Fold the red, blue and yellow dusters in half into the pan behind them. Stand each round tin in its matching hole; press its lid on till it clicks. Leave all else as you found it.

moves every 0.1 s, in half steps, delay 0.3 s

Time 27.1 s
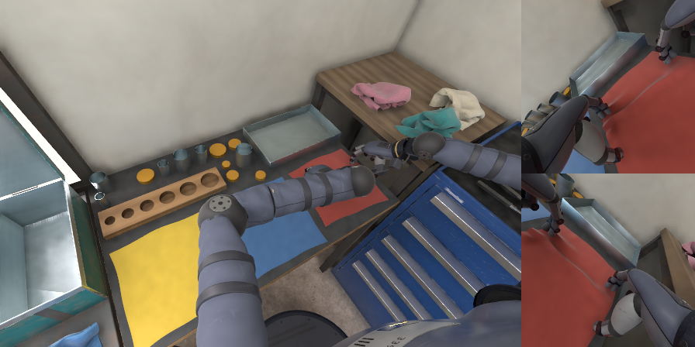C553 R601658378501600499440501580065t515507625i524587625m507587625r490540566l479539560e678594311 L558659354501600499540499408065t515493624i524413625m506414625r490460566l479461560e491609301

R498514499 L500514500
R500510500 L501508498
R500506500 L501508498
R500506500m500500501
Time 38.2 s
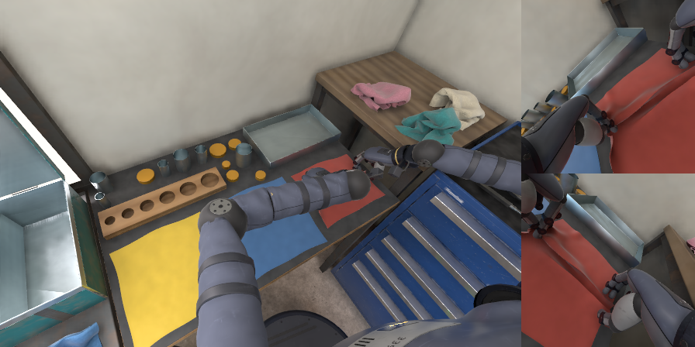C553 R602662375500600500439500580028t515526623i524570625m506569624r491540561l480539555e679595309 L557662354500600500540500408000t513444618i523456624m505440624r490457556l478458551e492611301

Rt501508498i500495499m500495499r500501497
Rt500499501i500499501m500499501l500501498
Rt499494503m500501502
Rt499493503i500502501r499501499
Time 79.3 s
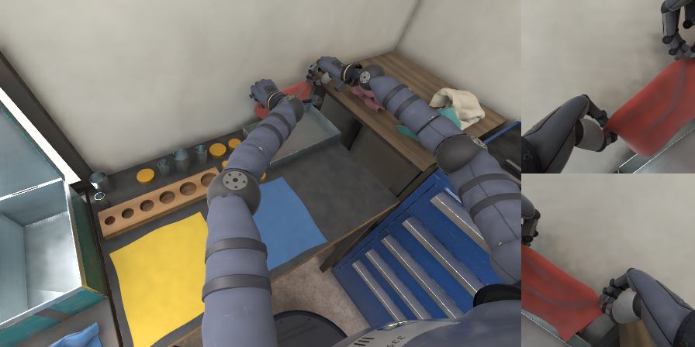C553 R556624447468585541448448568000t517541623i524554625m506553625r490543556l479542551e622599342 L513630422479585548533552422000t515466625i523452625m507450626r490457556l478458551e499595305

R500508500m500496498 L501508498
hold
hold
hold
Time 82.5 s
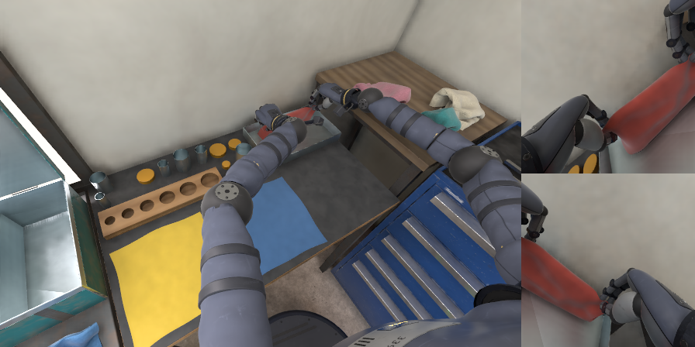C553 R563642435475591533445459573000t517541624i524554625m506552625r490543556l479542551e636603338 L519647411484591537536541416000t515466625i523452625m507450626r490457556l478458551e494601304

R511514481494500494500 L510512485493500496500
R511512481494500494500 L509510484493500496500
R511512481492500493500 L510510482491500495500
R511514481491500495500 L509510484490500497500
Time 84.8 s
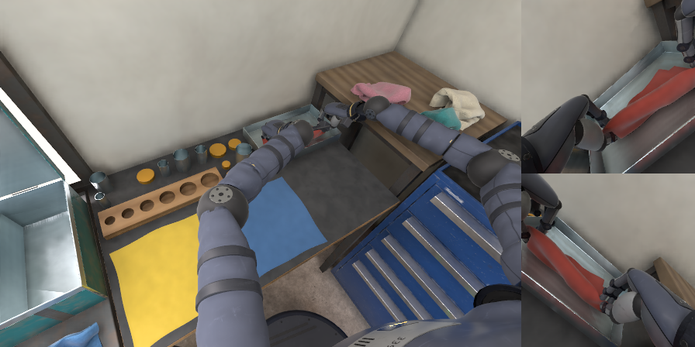C553 R572654421489598514440483578000t517541624i524554625m506552625r490543556l479542551e644601336 L526656400493599516539517410000t515466625i523452625m507451626r490457556l478458551e493603303

R494518506 L495512504
R496514507 L497510505
R497510505 L498508504
R499508502
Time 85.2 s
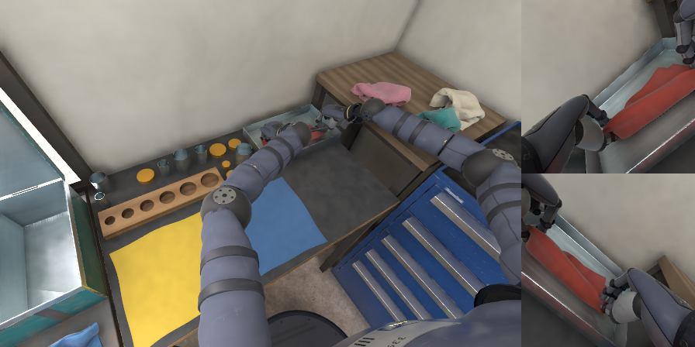C553 R571658422489599513440483578000t517541624i524554625m506552625r490543556l479542551e641603336 L525659401493599515539517410000t515466625i523452625m507451626r490457556l478458551e494604303

L500502500
R500502500
hold
hold
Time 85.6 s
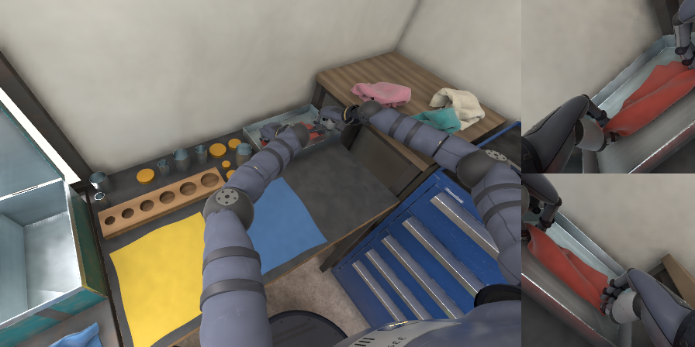C553 R570659423489598514440483578000t517541624i524554625m506552625r490543556l479542551e640604337 L525660401493599516539517410000t515466625i523452625m507451626r490457556l478458551e495605303

Rt499504499i499497499m500498499r500500501 Lt501482494i499505498m499506496r500500501l500501501
Rt499497500i500504500m500505500r500499502l501498502 Lt501492497i500495501m499497499r500501502l501502503
Rt498489500i500511500m500512500r500498506l501498506 Lt500504499i502485501m499486500r500501505l501502506
Rt498486501i500513500m500514500r500497506l500499504 Lt500508499i501481501m499484500r500502505l501502507
Rt499487501r500499507l500499503 Lt500511500i500482499m500485500
Rl500500502 Lt500506500m500493500r500500502
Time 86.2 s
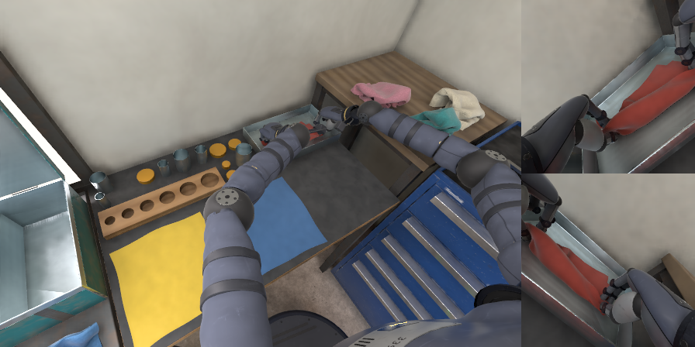C553 R570660423489599514440483578004t516538624i524558625m506557625r490542559l479540554e640604337 L525660401493599516539517410003t515465624i524448626m506446625r490458558l478460554e495605303

Rr500500502 Li499497500r500500502l500500502
Rt500497500r500500501l500500502 Lr500500502l500500501
Rl500500502 Lr500500502
Lr500500502
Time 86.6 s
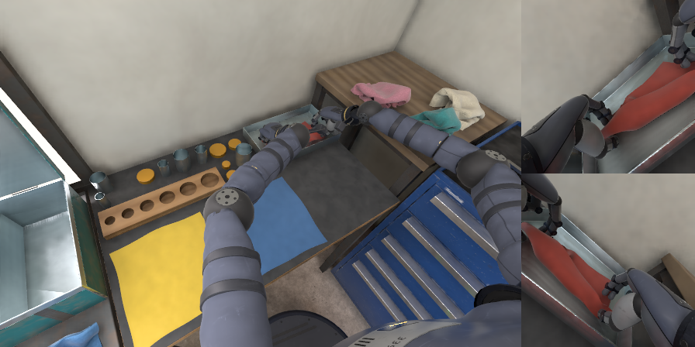C553 R570660423489599514440483578026t515526624i524567625m506567625r490540566l479539558e640604337 L525660401493599516539517410027t515474624i524431626m506432625r490459563l478461559e495605303

hold
Lr500501501
Lr500501501
R502500501 L498500499
R505500503 L495498497
R512498507t500500501 L488496493
R519494511 L482494488
R519490511 L480490487
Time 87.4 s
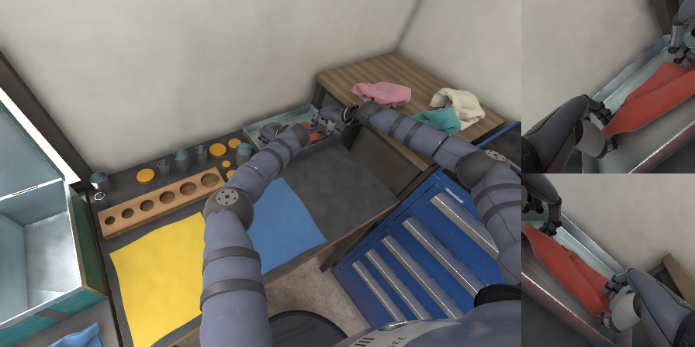C553 R571659423489599514440483578027t515525624i524568625m506567625r490540566l479539559e640604337 L524660401493599516539517410027t515474624i524432626m506432625r490460566l478461560e494605303

R523486513t500501500 L485486490
R521484512 L495482493
R522472510 L501478494497500501500
R522460505495498502500 L504470493496500498500
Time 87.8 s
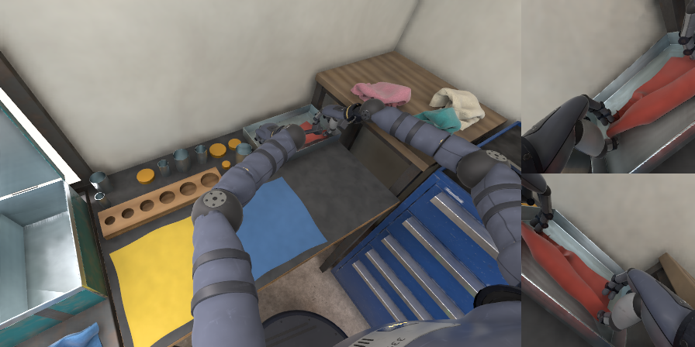C553 R573658425490599514440483578027t515525625i524568625m506567625r490540566l479539559e640604337 L520658398493598516539517410027t515474624i524432626m506432625r490460566l478461560e488604302

R521448503493498501500 L502464492496500498500
R523434504495498502500 L503460490
R526424503495498502500 L505462487497500501500e491476500
R526452498 L506468489496500500500
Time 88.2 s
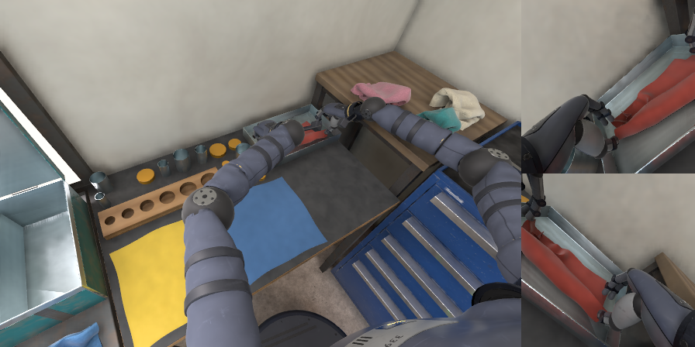C553 R574657425492599514441484579026t515526625i524568625m506567625r491540566l480540559e641603337 L519653398494599514540515409027t515474624i524432626m506432625r490460566l478461560e485602302

R521468503492500502500 L504476493
R520472502l500499500 L505478491496500498500
R515474494493502505500 L503476486496500498500
R513470489 L503474481496500498500
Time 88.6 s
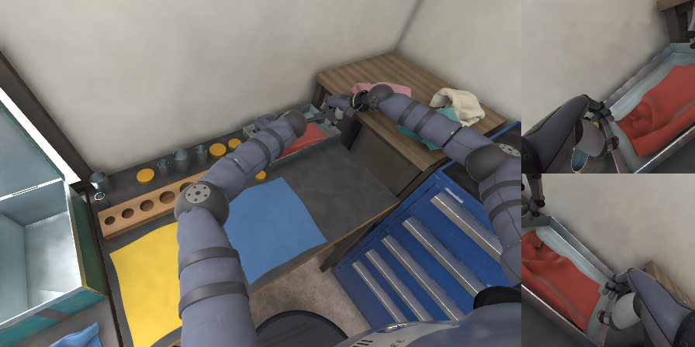C553 R575646424494599513439486578026t515526625i524568625m506567625r491540566l479540560e642598337 L520646395495599512540513409027t515474624i524432626m506432625r490460566l478461560e483597302

R509470484494502503500l499500500e513480498 L505476478496500500500
R505474482495502502500 L505478478496500500500
R501476478496502500500 L506480476496500498500
R494480474 L504480472496500498500
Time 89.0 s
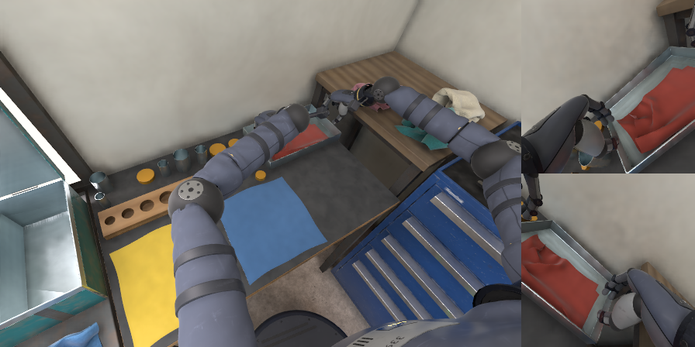C553 R576641422495599509439489578026t515526625i524568625m506567625r491540566l479539560e644595336 L521641392496599510539510409027t515474624i524432626m506432625r490460566l478461560e480595301

R491480470496500500500 L504480472496500498500
R491482470496500498500 L504482472496500498500
R492484473496500498500 L507486474496500498500e487488495
R496490477 L506490481496500500500
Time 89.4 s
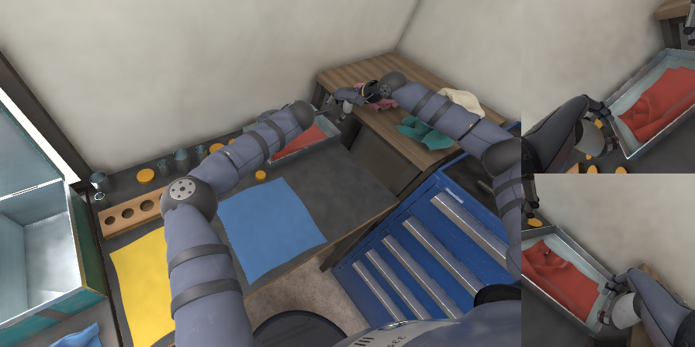C553 R576636417495600507439492579026t515526625i524568625m506567625r491540566l478539560e647592335 L522636386497600507540508408027t515474624i524432626m506432625r490460566l478461560e477593300

R501492485498500499500 L505494487
R500496491 L504496493498500499500
hold
hold
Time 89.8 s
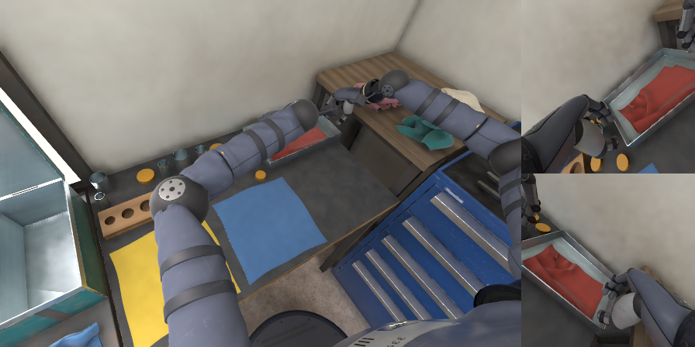C553 R575633411497600505439494579026t515526625i524568625m506567625r491540566l478539560e649591334 L523633381497600505540505408027t515474624i524432626m506432625r490460566l478461560e475592300

hold
hold
R500500504 L501500503
R497500510502500501500 L500500509502502501500
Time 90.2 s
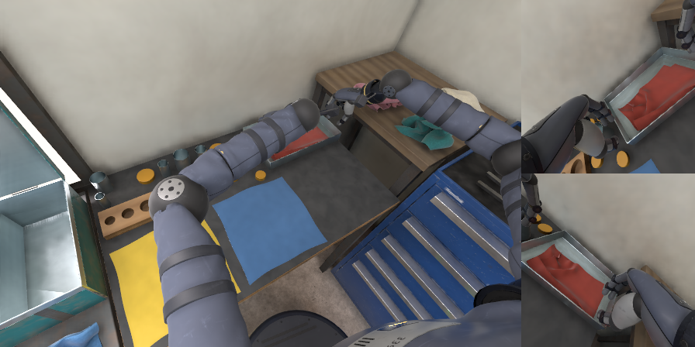C553 R575633410497600504439495579026t515526625i524568625m506567625r491540566l478539560e650591334 L523633381498600504540505408027t515474624i524432626m506432625r490460566l478461560e475591300

R492502518504500502500 L497502519505502503500
R493504526504500505500 L496504528508502502500
R492506532506500506500 L495508534508502502500
R491508534509500505500 L494510536507502504500
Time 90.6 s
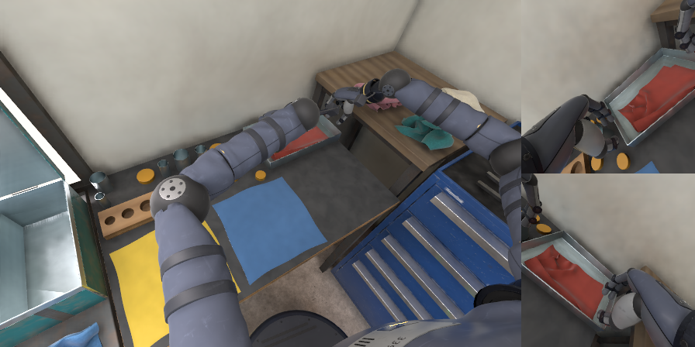C553 R574633413496600506439493579026t515526625i524568625m506567625r491540566l478539560e648591335 L523633383497600506539507408027t515474624i524432626m506432625r490460566l478461560e476592300

R491510534509500505500 L495510534509502505500
R491512534506500506500 L493512533510502503500
R490514531506500506500 L494514531508504502500
R491514529507500504500 L495516529508502502500
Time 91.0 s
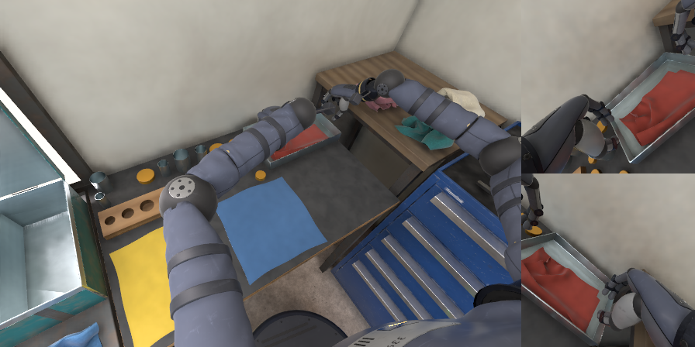C553 R572635420492599511440487579026t515526625i524568625m506567625r491540566l478539560e644593337 L522635391495599512537513408027t515474624i524432626m506432625r490460566l478461560e479593301

R492516527507500504500 L496516528508502502500
R493518526 L495516525505502503500
R494518524504500502500 L494516524504502502500
R493516521505500503500 L494518524504500500500
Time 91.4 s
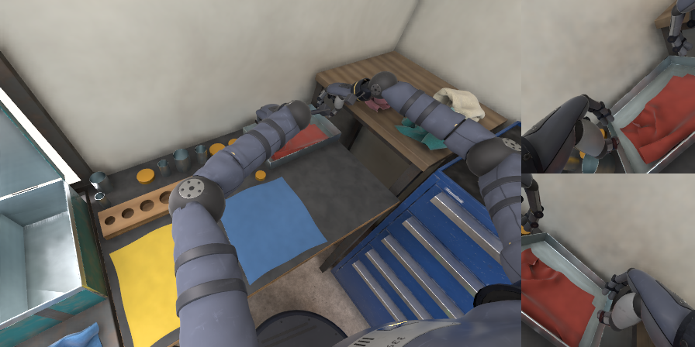C553 R570638427489598515440481578026t515526625i524568625m506567625r491540566l478539560e639596338 L521639397493598517535518408027t515474624i524432626m506432625r490460566l478461560e482595302

R494520519 L494520519504500500500
R494520519 L495520518e514504503
R494520519502502501500 L493520517502500501500
R493520517 L494520515
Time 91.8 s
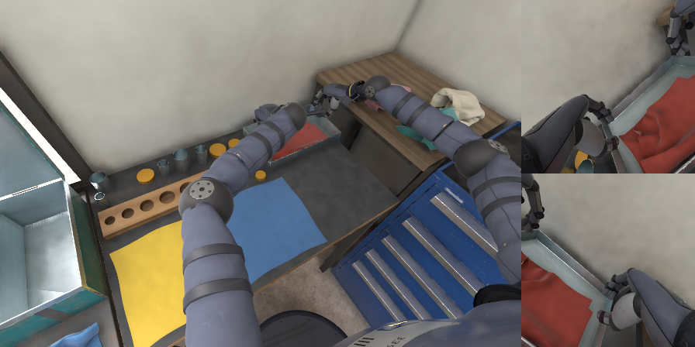C553 R568642432487598517440478577026t515526625i524568625m506567625r491540566l478539560e634599339 L519643403493598520534521408027t515474624i524432626m506432625r490460566l478461560e486598303

R497526514l501500500 L494526515
R499532515 L494530515
R500538516499500502500 L495534513
R503538515 L496534511
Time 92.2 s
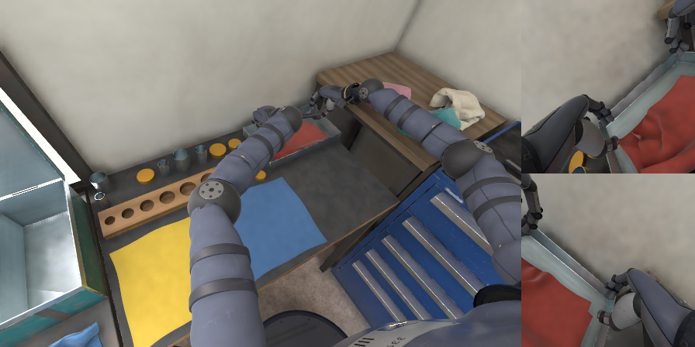C553 R566647436487597518441478577026t515526625i524568625m506567625r491540566l479539560e628601340 L517648406492598520534522409027t515474624i524432626m506432625r490460566l478461560e490599303

R506538510 L498534508
R509536505 L502534505
R510532503 L503530504
R510528503 L504526502
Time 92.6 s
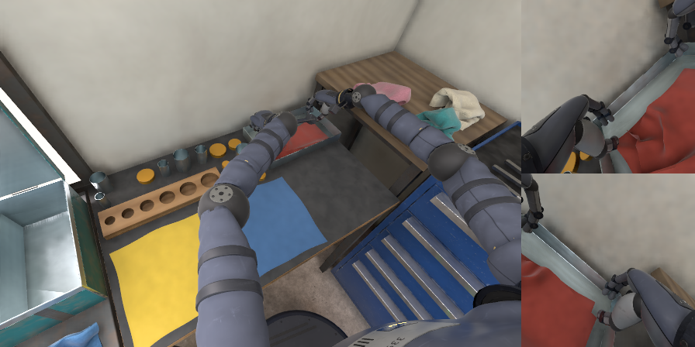C553 R565654438487597519440477577026t515526625i524568625m506567625r491540566l479539560e621605341 L517655408493598520534522409027t515474624i524432626m506432625r490460566l478461560e494603303

R509530500 L502520501
R513534501 L502516505
L504512509
hold
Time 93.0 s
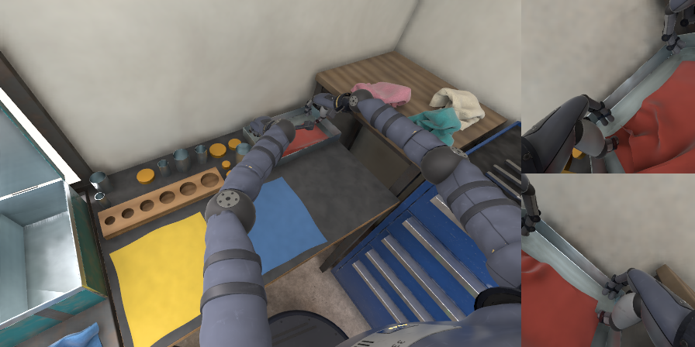C553 R564656438486597520440476577026t515526625i524568625m506567625r491540566l479539560e619607340 L516659408493598521534522409027t515474624i524432626m506432625r490460566l478461560e496606303

R521530507
hold
R521530507
R520524504495504497500
R518514501493504496500e517486502
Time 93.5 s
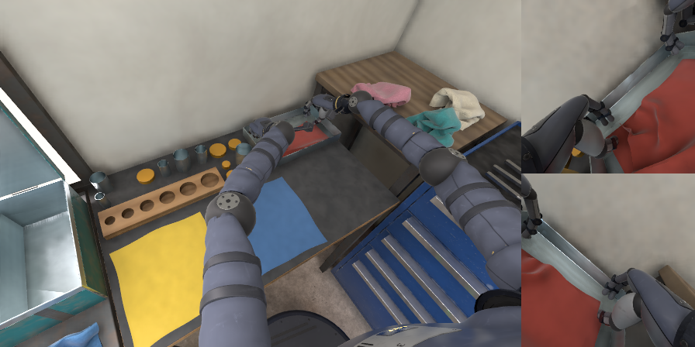C553 R564657438485597520440475576026t515526625i524568625m506567625r491540566l479539560e619607340 L516660408493597521534522409026t515473624i524432626m506432625r490460566l478461560e496606303

R510490494491506495500 L505506507t500502501
R501462489491508495500 L502504505
R484446480493506496500 L500502500t501503501
R480446478494506494500 Lt502504501
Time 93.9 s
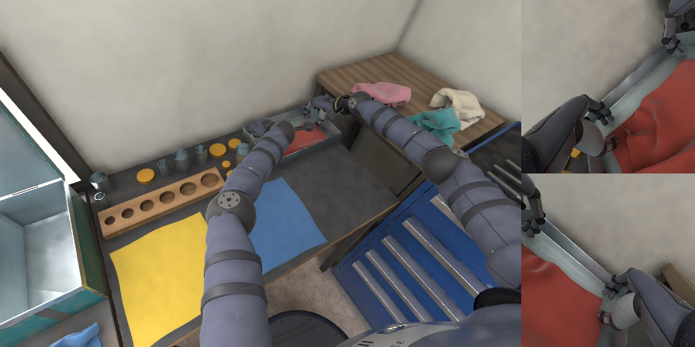C553 R566657437488598516442480579026t515526625i524568625m506567625r491540566l479539560e622605341 L517660409492598520534522409025t514472624i524432626m506432625r490460566l478461560e496606303

R484460484496506495500 L494502499
R490478490496504498500 L496502500
R497492496
Lt499503500
